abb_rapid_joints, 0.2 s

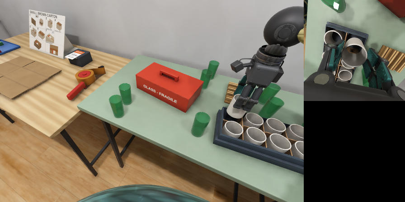R joints 132 52 65 125 -64 -84 -16, 561 -189 150, 0 0 -100, 99 -13 0, 58. Torso joints 466. Base. Camera 129 21 497, 69 19 -70, 26 -96 0
MoveAbsJ [132.3,52.4,64.9,125.2,-64.2,-84.1,-16.4], vmax, fine, tool0;
g_MoveTo 57.6;
Set_torso [465.9];
Set_base [0.0,0.0,0.0];

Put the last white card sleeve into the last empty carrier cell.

MoveAbsJ [131.6,52.5,64.7,125.5,-65.0,-83.7,-16.2], vmax, fine, tool0;
g_MoveTo 57.3;
Set_base [0.1,0.0,0.0];
